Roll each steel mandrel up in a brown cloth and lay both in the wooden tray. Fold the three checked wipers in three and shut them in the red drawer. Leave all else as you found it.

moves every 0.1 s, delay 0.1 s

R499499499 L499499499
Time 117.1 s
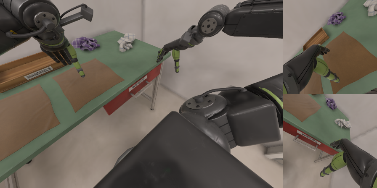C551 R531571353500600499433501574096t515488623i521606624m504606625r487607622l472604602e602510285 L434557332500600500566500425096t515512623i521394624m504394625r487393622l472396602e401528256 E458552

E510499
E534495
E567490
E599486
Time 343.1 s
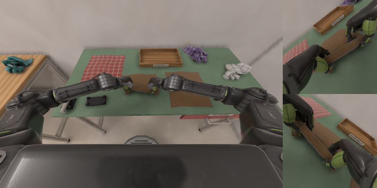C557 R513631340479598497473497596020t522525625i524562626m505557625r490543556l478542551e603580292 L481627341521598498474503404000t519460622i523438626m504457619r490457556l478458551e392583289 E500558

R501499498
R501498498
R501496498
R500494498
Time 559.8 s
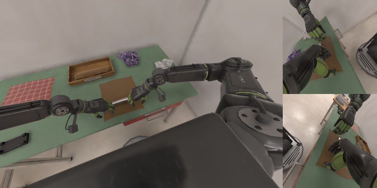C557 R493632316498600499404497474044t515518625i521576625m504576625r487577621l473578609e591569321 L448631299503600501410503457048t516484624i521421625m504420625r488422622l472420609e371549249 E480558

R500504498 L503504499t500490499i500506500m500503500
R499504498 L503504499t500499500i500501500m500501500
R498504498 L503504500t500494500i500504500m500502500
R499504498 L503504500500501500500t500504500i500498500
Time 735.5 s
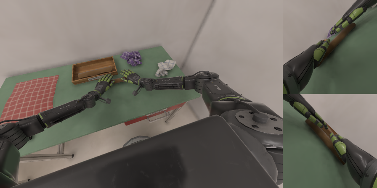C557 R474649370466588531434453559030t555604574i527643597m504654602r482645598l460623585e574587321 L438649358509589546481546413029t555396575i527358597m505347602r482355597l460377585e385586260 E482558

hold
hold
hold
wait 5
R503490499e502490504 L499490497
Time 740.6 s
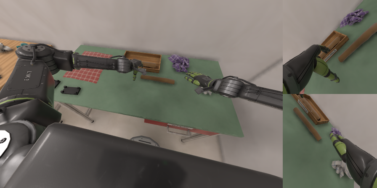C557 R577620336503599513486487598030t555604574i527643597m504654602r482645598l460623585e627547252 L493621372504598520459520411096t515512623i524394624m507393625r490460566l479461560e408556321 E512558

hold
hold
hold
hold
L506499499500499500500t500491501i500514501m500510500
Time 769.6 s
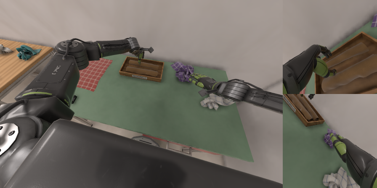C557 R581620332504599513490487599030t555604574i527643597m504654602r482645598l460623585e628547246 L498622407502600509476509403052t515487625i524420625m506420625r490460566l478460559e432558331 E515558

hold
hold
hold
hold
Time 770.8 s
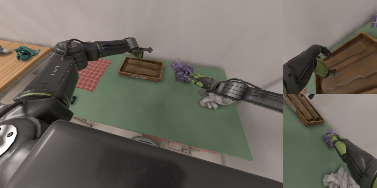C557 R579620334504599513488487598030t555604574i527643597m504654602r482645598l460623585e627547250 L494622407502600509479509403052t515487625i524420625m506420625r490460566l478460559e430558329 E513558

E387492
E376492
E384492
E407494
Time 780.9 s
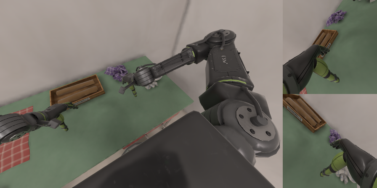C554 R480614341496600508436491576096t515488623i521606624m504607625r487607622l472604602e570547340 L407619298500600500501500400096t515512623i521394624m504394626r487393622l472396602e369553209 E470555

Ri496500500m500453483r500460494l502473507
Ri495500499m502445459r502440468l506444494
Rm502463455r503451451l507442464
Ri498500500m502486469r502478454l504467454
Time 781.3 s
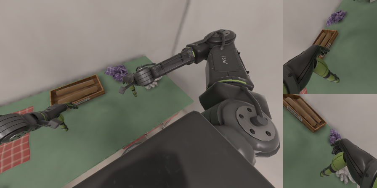C554 R480614341496600508436491576084t515488623i518606624m504568615r487576619l473585609e570547340 L407619298500600500501500400096t515512623i521394624m504394626r487393622l472396602e369553208 E470555

Rr501496476l501494468
Rl500500489
Rt500502501i500498501m500500499r500500498l501500495
R498499503t500518502i500489502
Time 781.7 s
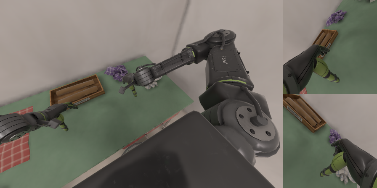C554 R480614341496600508436491576072t515488623i515606624m506543575r490540567l478539563e570547340 L407619298500600500501500400096t515512623i521394624m504394626r487393622l472396602e369553208 E470555

R494499509t500517501i500489501l500501498
R490499514499499500500t500512500i500486500
R488500516t500509500i500489500e490495503
R488500517t500514500i500487500
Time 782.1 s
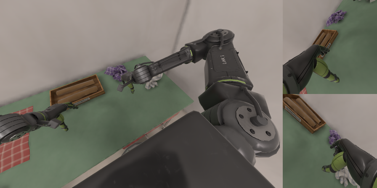C554 R478615344496600508435492576050t515504625i515594625m506543574r490540566l479539560e568547340 L407619298500600501501501400096t515512623i521394624m504394626r487393622l472396602e369553209 E470555

R488501518499500500500t500514500i500487500
R487502519499499500500t500511500i500488500
R486502519t500501500i500496500
R487503520500499499500t501511498i501487498m500500497r500501498l501500498
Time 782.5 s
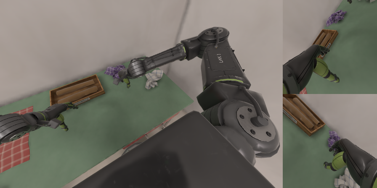C554 R472616353496600505434494575025t515519625i515576625m506543574r490540566l478539560e563546342 L407619298500600500501500400096t515512623i521394624m504394626r487393622l472396602e369553208 E470555

R487504520499499499500t500500499i500498500m500501500r500501500l501500500
R486505521t501511498i501488498m500500499r500500499l500500499e483499503
R487505521499500500500t499498501i499503501m500500502r500500501l500500501 Le500496502
R487505520
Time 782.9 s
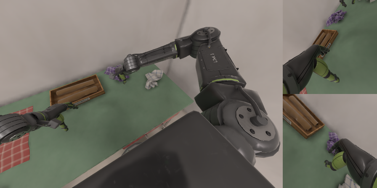C554 R465618362498600504433495574016t515525623i516568625m506544573r490540565l479539559e557546343 L407619298500600500501500400096t515512623i521394624m504394626r487393622l472396602e369553208 E470555

R488506519500499500500m500500501
R489507519499499500500t500498500
R489508519499500500500
R490510517
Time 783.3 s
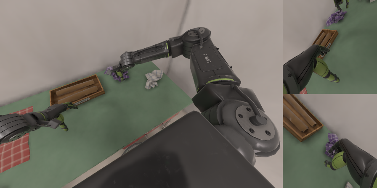C554 R460621371499600502433497574019t515523624i515571626m506544574r490540566l479539560e550547344 L407619298500600500501500400096t515512623i521394624m504394626r487393622l472396602e369552209 E470555

R491512516500500499500
R491512515499500499500
R492513513
R494512512
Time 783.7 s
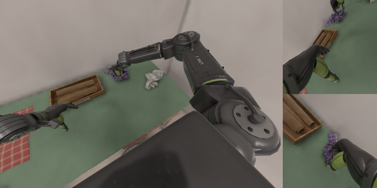C554 R455627378500600501433499574020t515523624i515571626m506544574r490540566l479539560e543551344 L407619298500600500501500400096t515512623i521394624m504394626r487393622l472396602e369552209 E470555

R495511511500500500500e485506499
R497507507
R499502503
hold
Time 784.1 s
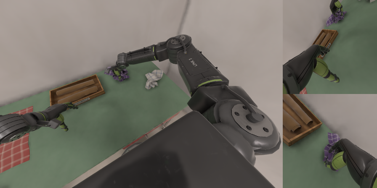C554 R452632383500600500433500574020t515523624i515571626m506544574r490540566l479539560e537554344 L407619298500600500501500400096t515512623i521394624m504394626r487393622l472396602e369552208 E470555

hold
hold
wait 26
R501503499
R501509499
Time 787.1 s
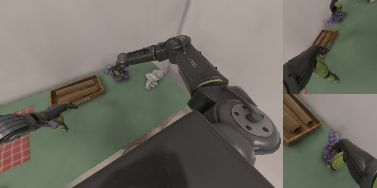C554 R452632383500600500433500574020t515523624i515571626m506544574r490540566l479539560e537554344 L407619298500600500501500400096t515512623i521394624m504394626r487393622l472396602e369552208 E470555

R501513499
R501513499
R501513500
R501514500
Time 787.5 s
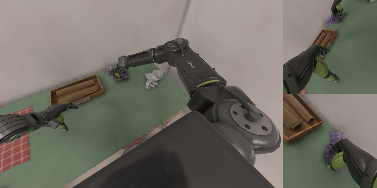C554 R452636383500600500433500574020t515523624i515571626m506544574r490540566l479539560e536557344 L407619298500600500501500400096t515512623i521394624m504394626r487393622l472396602e369552208 E470555

R501512499
R501510499
R501505499
hold
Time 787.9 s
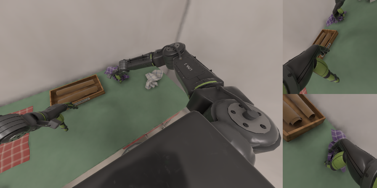C554 R452643383500600500433500574020t515523624i515571626m506544574r490540566l479539560e535561343 L407619298500600500501500400096t515512623i521394624m504394626r487393622l472396602e369552208 E470555

hold
hold
hold
R502499499
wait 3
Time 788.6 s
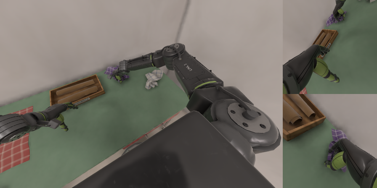C554 R452643383500600500433500574020t515523624i515571626m506544574r490540566l479539560e535561343 L407619298500600500501500400096t515512623i521394624m504394626r487393622l472396602e369552208 E470555

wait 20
Rt500505500i500494500
hold
Rt500505500i500494500
Rt500504500i500494500
Rt500504500i500494500
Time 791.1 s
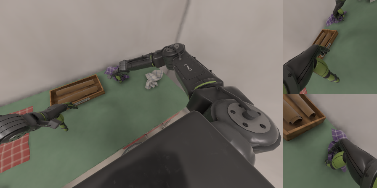C554 R452643383500600500433500574011t515528624i515565626m506543574r490540566l479539560e535561343 L407619298500600500501500400096t515512623i521394624m504394626r487393622l472396602e369552208 E470555

Rt500504500i501494500
Rt500504500i501494500
Rt500504500i501494500
Rt500504500i501494500
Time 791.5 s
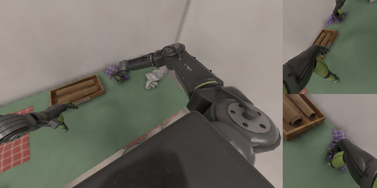C554 R452643383500600500433500574003t515533624i516557626m506543574r490540566l479539560e535561343 L407619298500600500501500400096t515512623i521394624m504394626r487393622l472396602e369552208 E470555

Rt500504500i501493499
Rt500504500i501493498
Rt500504500
Rt500505500i500497499
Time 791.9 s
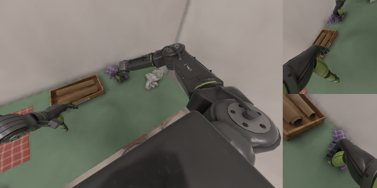C554 R452643383500600500433500574000t515537625i517549625m506543574r490540566l479539560e535561343 L407619298500600500501500400096t515512623i521394624m504394626r487393622l472396602e369552208 E470555

Rt500506500
Rt500507500
Rt500508499
Ri500499500
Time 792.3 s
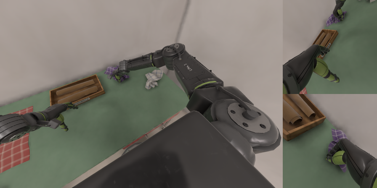C554 R452643383500600500433500574000t515539626i517551625m506543574r490540566l479539560e535561343 L407619298500600500501500400096t515512623i521394624m504394626r487393622l472396602e369552208 E470555

Rt502513495i502489496m500500499r500500499l500500499
Rt503523490i504478490m500500497r500500497l500500497
Rt504532483i506469483l501500497
Rt505533484m500500497r500500497
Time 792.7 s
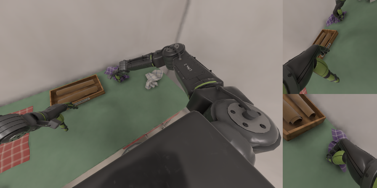C554 R452643383500600500433500574000t514542625i517550625m506544572r490540564l478539558e535561343 L407619298500600500501500400096t515512623i521394624m504394626r487393622l472396602e369552208 E470555

R501500499m500500497r500500497l501501498
Rt507531485m500500497l501500498
Rm500500497r500500497l500500498
Rm500500497l500500498
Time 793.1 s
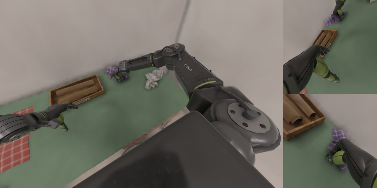C554 R452644383500600500433500574000t511543624i517550625m506544569r490540561l479540555e535561343 L407619298500600500501500400096t515512623i521394624m504394626r487393622l472396602e369552208 E470555

Rm500500497r500501497l500500498
Rm500500497l500501498
Rm500500497r500501498l500501498
Rm500501498
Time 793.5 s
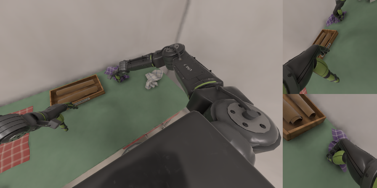C554 R452644383500600500433500574000t511544624i517550625m506544565r490541558l479540553e535561343 L407619298500600500501500400096t515512623i521394624m504394626r487393622l472396602e369552208 E470555

Rr500501499l500501499
Rm500501499l500501499
Rr499501499
Rr499501499
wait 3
R502495499
R502491498
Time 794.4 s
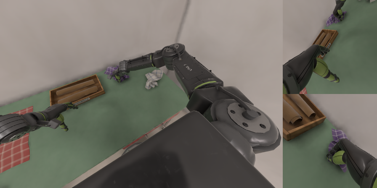C554 R452644383500600500433500574000t511544624i517550625m506545563r490543556l478542551e535561343 L407619298500600500501500400096t515512623i521394624m504394626r487393622l472396602e369552208 E470555

R502488498
R503487497e502490501
R503485497
R503485497
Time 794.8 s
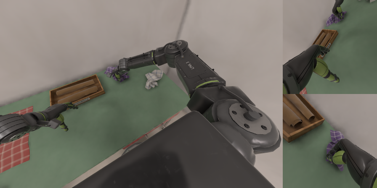C554 R453639382500600501433500574000t511544624i517550625m506545563r490543556l478542551e536558343 L407619298500600500501500400096t515512623i521394624m504394626r487393622l472396602e369552208 E470555

R503485497
R502486497t505516493i502484493m500500501l500500501
R502486497m500500502r500500502l501499502
R503486497t505516494i502485494m500500501r500500501l501500500
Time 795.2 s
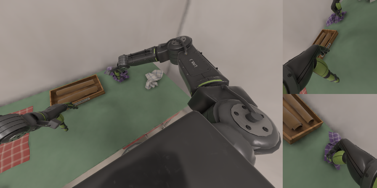C554 R453633381500600501433500574000t512543624i519550625m506545563r490543556l478542551e539555344 L407619298500600500501500400096t515512623i521394624m504394626r487393622l472396602e369552208 E470555

R503488497t503514495i500487495m500501497r500501498l500501498
R501490498t503505498i501496498m500501497l500501498
R501494498t503500500i501503501m500499502r500500501l500499501
R501497499t502500499m500498507r500498505l501498505
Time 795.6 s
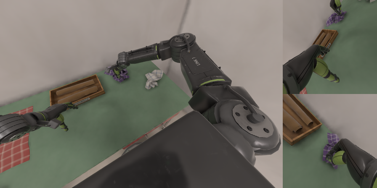C554 R454628381500600501433500574000t513541625i519549625m506546561r490543555l478542550e540552344 L407619298500600500501500400096t515512623i521394624m504394626r487393622l472396602e369552208 E470555

Rm500498509r500498507l501498506
Rt501506498i500497499
Rm500500502r500500502
Rt502509497i501493497m500501498r500500499l500500499
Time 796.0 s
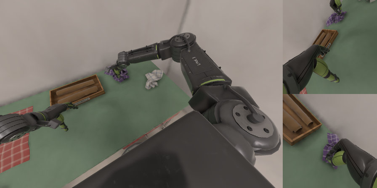C554 R454628381500600500433500574000t513541624i518551626m506543571r490541562l479540556e541552344 L407619298500600500501500400096t515512623i521394624m504394626r487393622l472396602e369552208 E470555

Rt502505498i501498499m500500497r500500498
Rt502502499i500501500m500500499r500500499
Rt501503499m500500502r500500502l501500501
Rt501504499m500500503l501500502
Ri500501500
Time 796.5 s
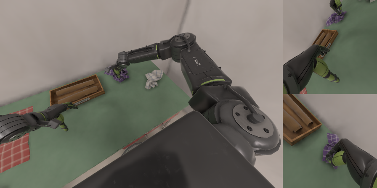C554 R454628381500600500433500574000t513539624i519549625m506544568r490541561l478540555e541552344 L407619298500600500501500400096t515512623i521394624m504394626r487393622l472396602e369552208 E470555

hold
Rt501504499i500502500
Rm500500501r500499501
Rt501503499
Rl500500501
hold
Rt501504499
hold
hold
hold
Rt501503499
hold
hold
hold
Rm500500499r500500499l500500499
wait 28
Ri501502500
hold
hold
hold
hold
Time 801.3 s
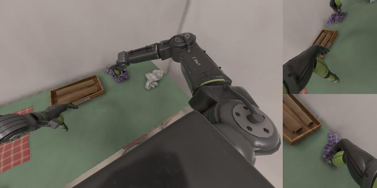C554 R454628381500600500433500574000t513539624i519549625m506544571r490540563l478540557e541552344 L407619298500600500501500400096t515512623i521394624m504394626r487393622l472396602e369552208 E470555

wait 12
Ri500503501
Rt501493501i499514503m500499508r500500502
Rt499473503i500533504m499504528r500499521l502496510
Rt501459502i501543501m497536549r498519549l501502533
Rt501457497i503540497m496561542r495553554l496531549
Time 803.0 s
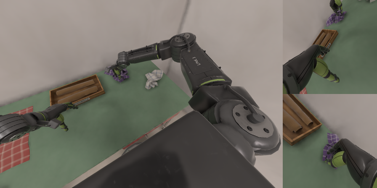C554 R454628381500600500433500574007t513530626i519563628m507542583r490538570l479538560e541552344 L407619298500600500501500400096t515512623i521394624m504394626r487393622l472396602e369552208 E470555

Rm499547522r497565532l490559535
Rt501486496i501514496m502523503r500546508l493559510
Rm501512500r502518499l498530496
Rt501498500r501506499l501511495
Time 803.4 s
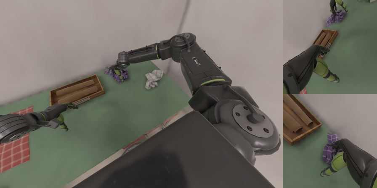C554 R454628381500600500433500574096t514488623i521604625m504599626r487603623l471596606e541552344 L407619298500600500501500400096t515512623i521394624m504394626r487393622l472396602e369552208 E470555

R501500500500499500500t501515502i500491501m500489500r500492499l501486504
R499503501500496500500t500518502i500488501m500489500r500490499l501483504
R498505502500493500500t500515501m500490499r500490499l501478503
R496506504500491500500t500511500i500495498m500489499r500488500l501485501
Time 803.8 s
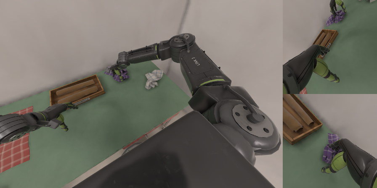C554 R454629381500600500431500572080t515499624i521595627m504594626r488597622l472587608e540552344 L407619298500600501501501400096t515512623i521394624m504394626r487393622l472396602e369552209 E470555

R496507505500491500500t500513500i500493499m500488500r500487500l500493500
R496508505500491501500t500513500i500490500m500488500r500488500l500495500
R497508504500491501500t500511500i500488500m500488500r500488500l500496500
R497506503500491500500t500509500i500489500m500488500r500488500e491506499
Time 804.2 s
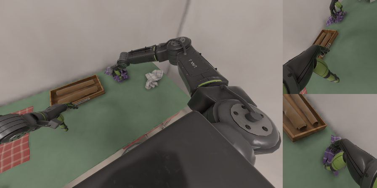C554 R452633383500600500422500562054t515515625i521585626m504581625r488582621l472573609e538555344 L407619298500600500501500400096t515512623i521394624m504394626r487393622l472396602e369552208 E470555

R497504502500493500500t500508500i500488500m500490500r500489500
R499501501t500503500i500493500m500495500r500495500
Rt500503500i500494500m500497500r500497500
Rt501503499i500497499r500494500l500496500
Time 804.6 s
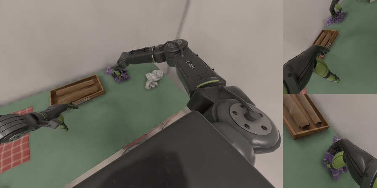C554 R450635385500600500416501554031t515524625i521571626m504569625r488569622l473570609e536557343 L407619298500600500501500400096t515512623i521394624m504394626r487393622l472396602e369552208 E470555

Rt500502500i500497500r500499500l500501500
Rl500501500
hold
hold
